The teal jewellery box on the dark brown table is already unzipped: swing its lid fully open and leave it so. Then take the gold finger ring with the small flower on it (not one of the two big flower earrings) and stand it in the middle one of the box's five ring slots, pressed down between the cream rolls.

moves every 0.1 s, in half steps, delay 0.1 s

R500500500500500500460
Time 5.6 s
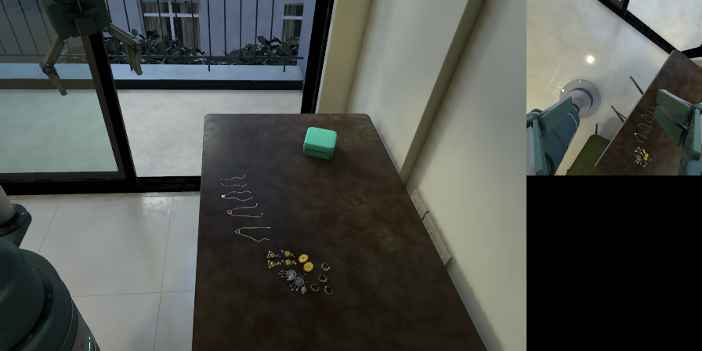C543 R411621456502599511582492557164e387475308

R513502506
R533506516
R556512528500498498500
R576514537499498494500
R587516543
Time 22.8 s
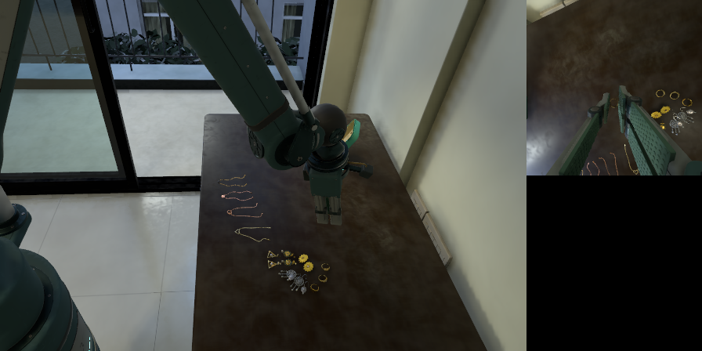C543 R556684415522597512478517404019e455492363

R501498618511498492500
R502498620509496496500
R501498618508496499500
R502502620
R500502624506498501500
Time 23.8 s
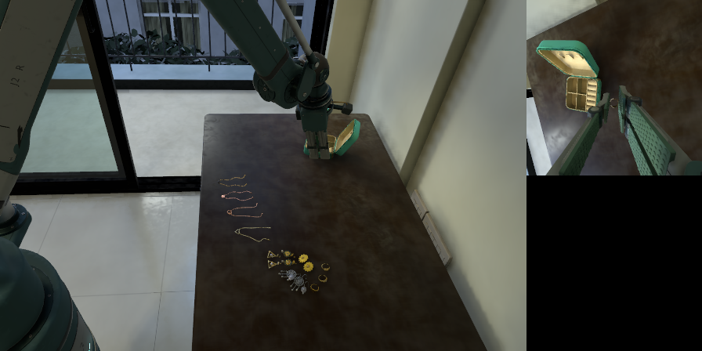C543 R556684480523596518481522404019e458505391

R499502551506498501500
R499500527
hold
hold
hold
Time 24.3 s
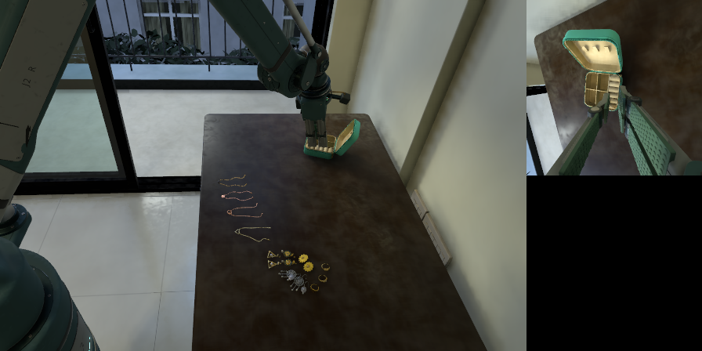C543 R556684492521596520483524405019e459508397

hold
hold
hold
R502504502493500507500
R505510503486500515500
R507516505481502520500
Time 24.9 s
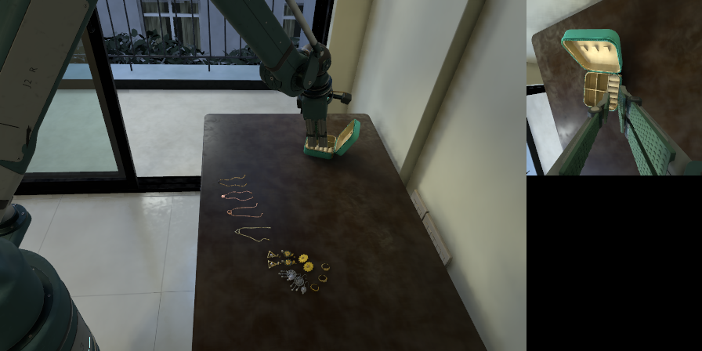C543 R557685492518597518482521404019e459509397

R507514505479502520500
R505516505481500520500
R503518504483500517500
R503520504490502510500
R502520502495502505500
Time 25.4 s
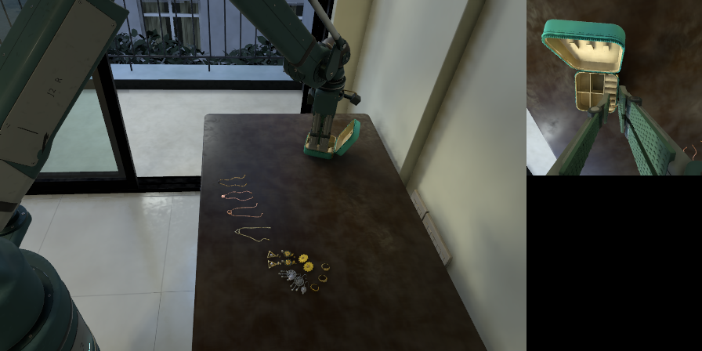C543 R558689493502600502479502402019e468519405

hold
R500504500500500500510
R500500500500500500507
hold
hold
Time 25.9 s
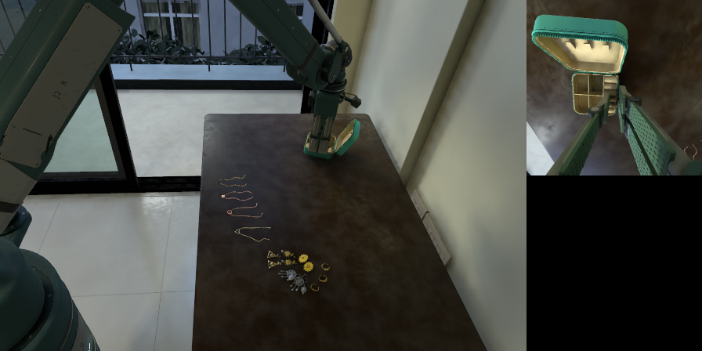C543 R558692493499600499478499402019e469522407

hold
hold
hold
hold
R498498500498500490500
R496496501496500478500
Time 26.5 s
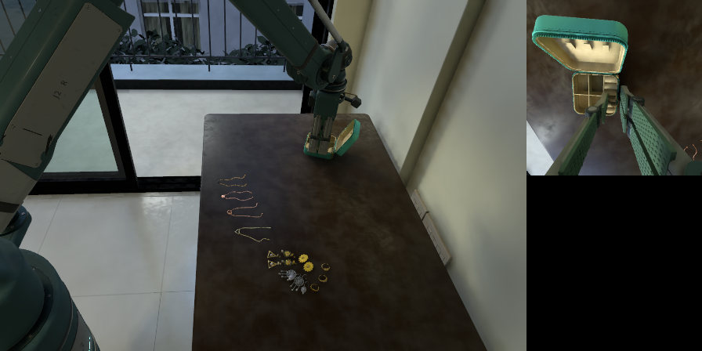C543 R559692493500600499478499402026e470522407

R494494501492502467500
R494494501489504459500
R490492502487504452500
R492492501486504446500
R488492502486502446500
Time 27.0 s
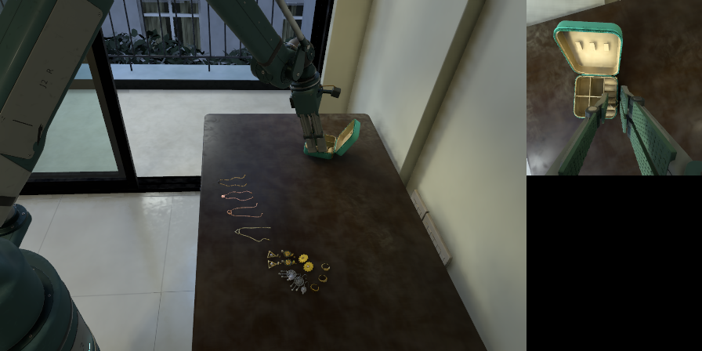C543 R557690494535593491475500403026e459517410

R489494504484502446500
R489498504484502444500
R489502504484502444500
R487504504484502446500
R487506504484502446500
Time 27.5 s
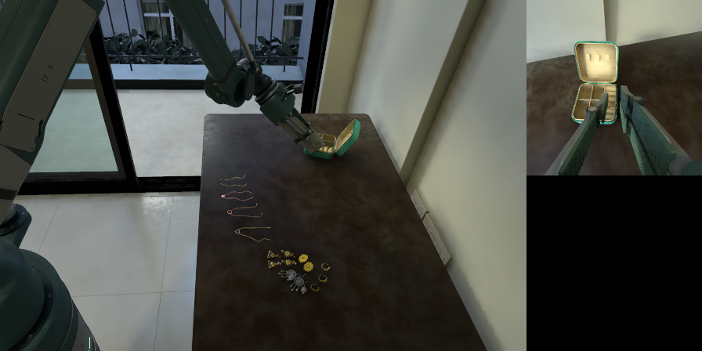C543 R554689494576562480474500403026e449523425

R487506504485502452500
R489506504486502458500
R492506501490504467500
R496504501494504479500
R496502501496502489500
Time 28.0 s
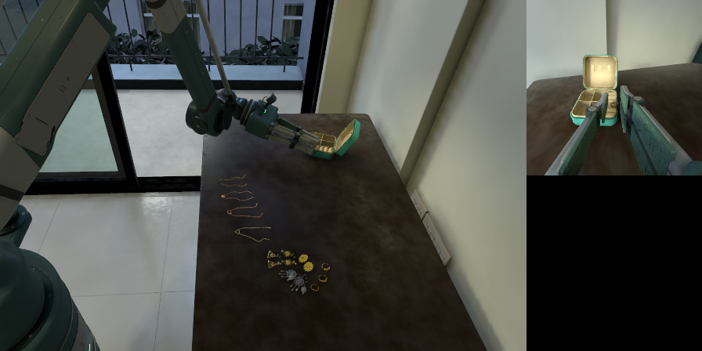C543 R551691495593527475474500403026e446543443

R498502500
hold
hold
hold
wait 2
R504504499
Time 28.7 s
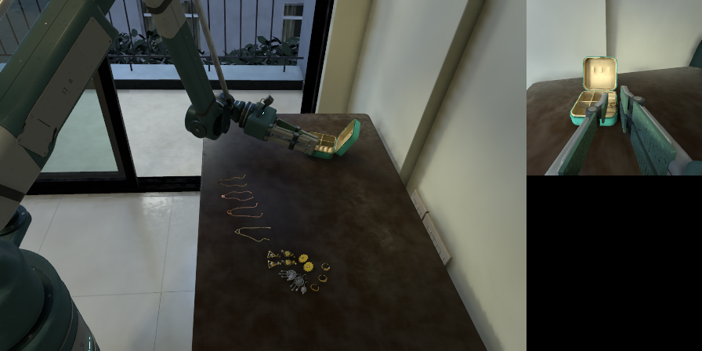C543 R551691495594524474474500404026e446546445

R508508499
R508510499
R502508500
R500504500
hold
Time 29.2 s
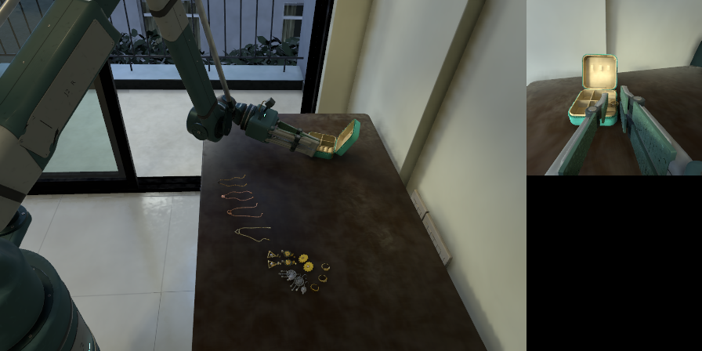C543 R552693495594524474473500404026e447548446

hold
R500500500500500502491
hold
hold
hold
hold
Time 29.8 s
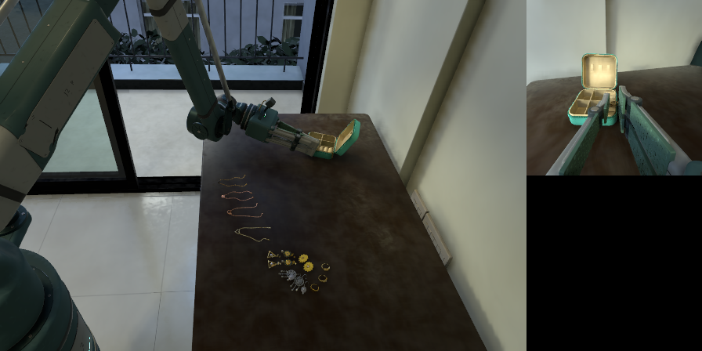C543 R552693495593525474473500404019e447547445

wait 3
R502484500503500504500
R504468501504500511500
R508466501507500527500
R513472502511500539500
R516474497515498548500
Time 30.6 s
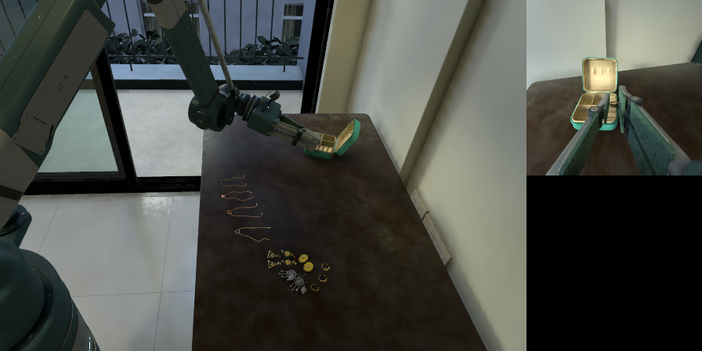C543 R553689495591532474473500404019e446538439

R516480499516498554500
R516488497516498556500
R516498499516496556500
R518502499518496556500
R516508499518498556500
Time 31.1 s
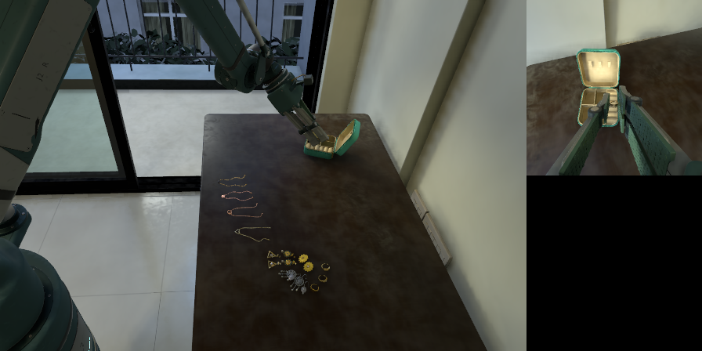C543 R557684495562576481473499404019e450518418

R516510497518498556500
R516510499518498554500
R516510499517498548500
R512510500514498542500
R508506499510500531500
